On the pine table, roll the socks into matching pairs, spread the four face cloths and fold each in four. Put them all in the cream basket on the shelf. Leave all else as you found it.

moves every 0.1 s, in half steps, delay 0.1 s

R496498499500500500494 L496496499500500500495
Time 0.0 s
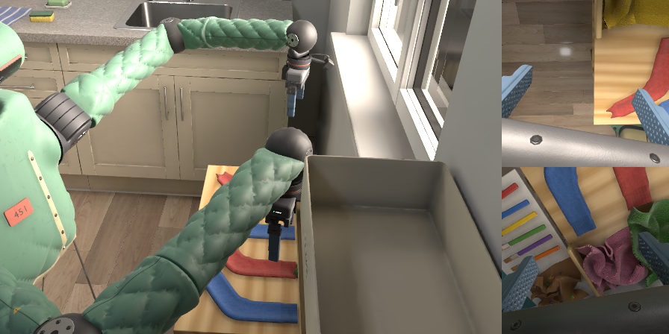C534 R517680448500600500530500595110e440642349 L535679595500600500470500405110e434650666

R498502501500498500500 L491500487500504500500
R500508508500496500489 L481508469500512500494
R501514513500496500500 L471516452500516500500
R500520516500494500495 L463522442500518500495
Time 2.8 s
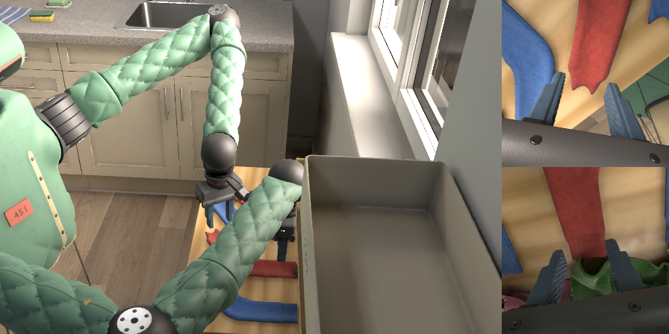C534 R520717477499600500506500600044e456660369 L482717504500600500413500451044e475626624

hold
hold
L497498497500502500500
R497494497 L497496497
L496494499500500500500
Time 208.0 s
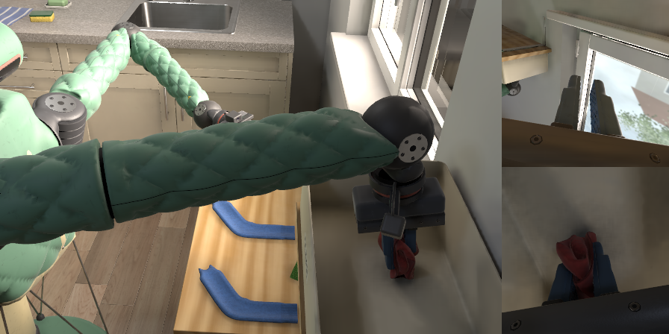C534 R553630381521598499402521505014e417589357 L509678544571495429570489571012e392660680

R521506497500500490500
R523504497500500490500
R521504497500502490500
R521506499498502489500
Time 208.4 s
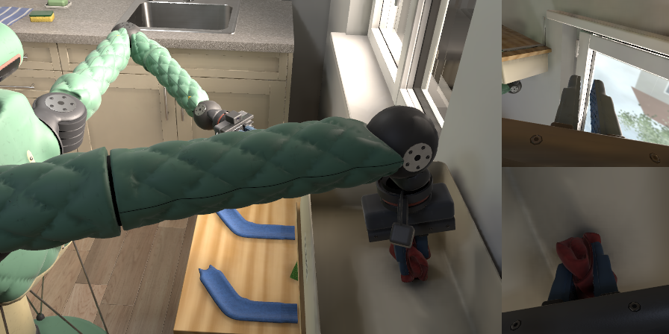C534 R558632380527596499404527505014e418590357 L509678544571495429570489571012e392660680

R515502497498500489500
R509500498500498492511
R503498497499500494500
R499498498500500498519
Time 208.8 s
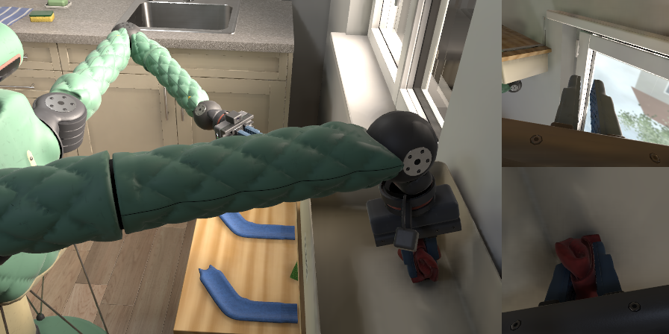C534 R562633380533594498406533505025e419591357 L509678544571495429570489571012e393660680

R496492499
R494490499500500500513
hold
R494492499
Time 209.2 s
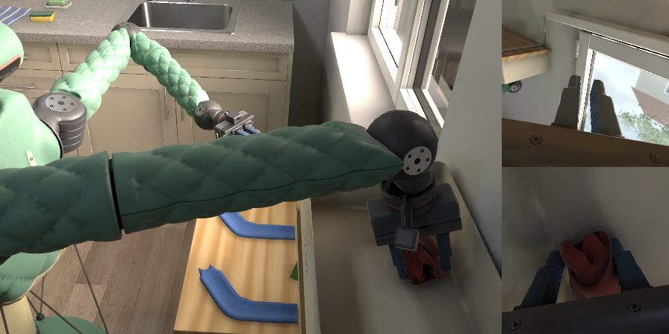C534 R562632380534594498406534505050e418591357 L509678544571495429570490571012e392660680

hold
hold
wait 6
R494494499500500500506
R490492500500500500512
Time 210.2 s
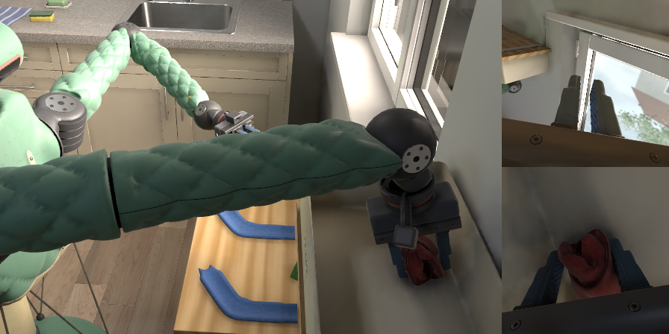C534 R561632380534594498406534505050e418591357 L509678544571495429570489571012e392660680

R486488499
R486486499
R486482499
R485478501
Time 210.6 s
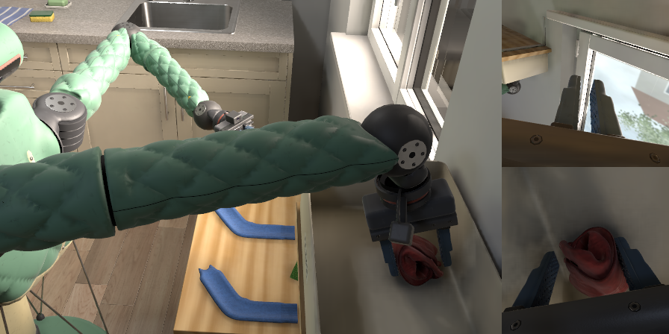C534 R560630380534594498406534505062e417590356 L509678544571495429570489571012e392660680

R484470500
R484464500
R482460498e501488513
R482458498
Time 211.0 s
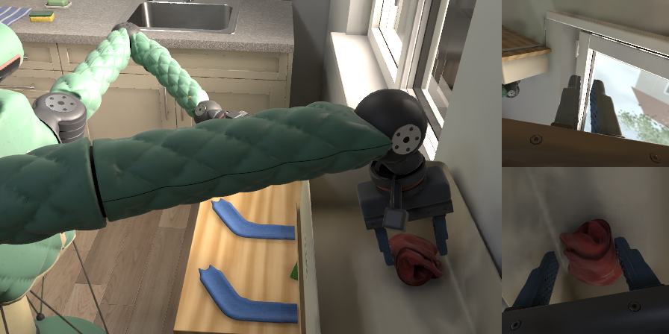C534 R557625381534594498406534505062e414588356 L509678544571495429570489571012e392660680

R484454498
R484454500
R484452500501500502500
R483448502501500506500
